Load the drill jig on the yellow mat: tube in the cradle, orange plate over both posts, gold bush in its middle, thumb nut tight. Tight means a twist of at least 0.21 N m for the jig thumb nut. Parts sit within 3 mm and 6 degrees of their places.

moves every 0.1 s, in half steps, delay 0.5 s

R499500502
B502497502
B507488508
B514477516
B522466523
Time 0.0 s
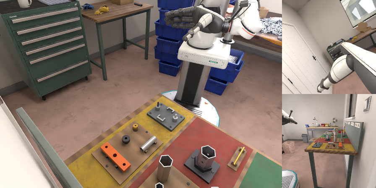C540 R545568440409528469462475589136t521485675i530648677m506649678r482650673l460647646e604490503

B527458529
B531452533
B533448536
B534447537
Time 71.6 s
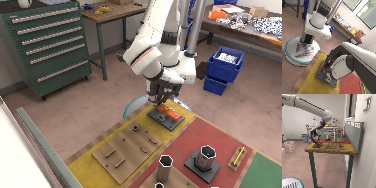C540 R526622382500600501565499576023t521544676i535589678m508587678r486560580l469559572e534530449

R501496504501400502500
R501498504501400502500
R502498503500400503500i500501499m501501500r500500504l500500503
R501496502498402501500m501502500r499498505l502498507
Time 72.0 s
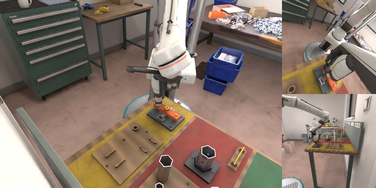C540 R526622382501600499504501600028t521542676i534591678m508590677r486560580l469559572e541530448

R500496503498402501500i500501500
R501496504498400501500t501499501m500501501r499499503l501500504
R502498506500400500500r500499503l500500502
R501498504499400498500l500500502
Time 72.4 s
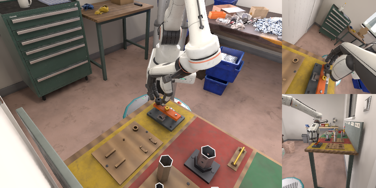C540 R526622383501600500434501575028t521541676i534592678m508590677r487560580l468559572e549523459

R501498504497400500500r500500503l500500502
R502498506497406500500t500503500i500497500m500497500r500499507l501498505
R501504504497432500500t500506500i500494500m500495500
R500510503496464498500m500495500
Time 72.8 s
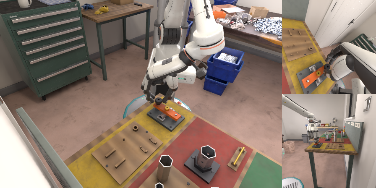C540 R526621382500600500401500511031t521540676i534593678m509592677r486559585l469557578e551515478

R501510502496490498500t500501500i500499500m500499500l501500501
R498504501497514500500t501511497i499495498m500496498r500500499l501500499
R498502501500550500500t502526491i498488496m500489495r500500496l501501496
R499500498500582500500t504539484i497481493m499483492
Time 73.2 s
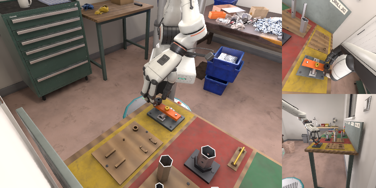C540 R526621383500600502420501440030t522541677i534592678m509592678r486558589l469557581e548511499

R499498498501598502500t505539484i497481493r500500496l501501496
R498498497501602502500t506540484i496480493m499483492r500500496l501501496
R496498498501602502500r500500496
R496498498501602502500t507538485i497482494m500484493r500501496l500501497
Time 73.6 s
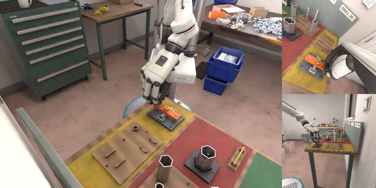C540 R526623383500600500427500431023t521544677i534589678m509588678r486557594l470556585e548511502

R496498498503602500500t507535486i497484494m500486494r500501496l500501497
R496498498502600499500t507531489i498486495m500487495r500501496l500501497
R494498499502604499500t506528490i497487495m499489495r500501496l500501497
R494498499502602499500t506526491i498488496l500501497
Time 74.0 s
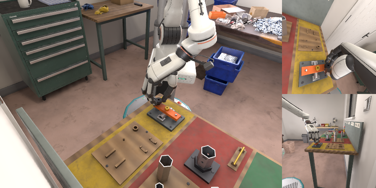C540 R526623383500600499400500492019t520546676i534586677m508586677r486557588l470557579e550513484

R494498499502602499500t506524492i498489496m500490496r499502498
R496498501500602500500
R496498501499602498500t506525492i497487496r499502499
R496498501499602498500t507527491m499488495r500502499
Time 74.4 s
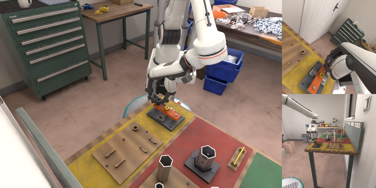C540 R526623383500600499423500563019t519546676i534586678m509586677r486558583l470558575e550521462

R497498502499602498500t506528490i497485495
R497498502499596498500
R497496502498564497500
R497496502498524497500
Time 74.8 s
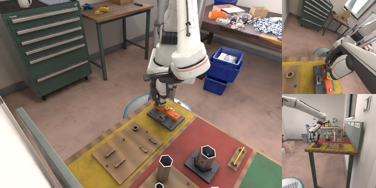C540 R526623382499600500489500599019t520546676i534587678m509586677r486559580l469559573e544529449

hold
hold
R500498503497504500500t503516495i498491497m500493497
R500496503498506501500t500501500i500499500m500499500
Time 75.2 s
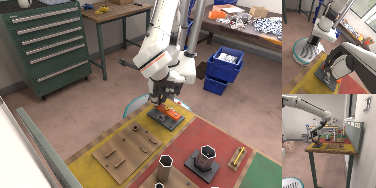C540 R526623382499600501560500580019t521546676i534587678m508586677r486561580l469559572e535531448

R500494503500498500500t500499500i500501500m500501500
R498490501500482500500t500499500i500502500m500502500
R498492501500448500500t501499500i500502500
R501494502500416500500t500498500i500502500m500502500
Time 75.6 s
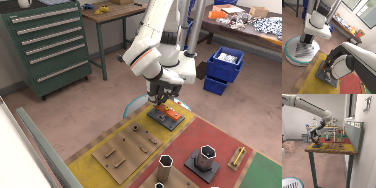C540 R526623382500600501568499573019t521547676i534588678m508586677r486561580l469559572e534530449

R501498502500404500500t500497499i500503499m500502499
R501498502501400502500m500502499
R501498502501402502500t500499500i500501500
R501498502501400502500r500500501l500500501
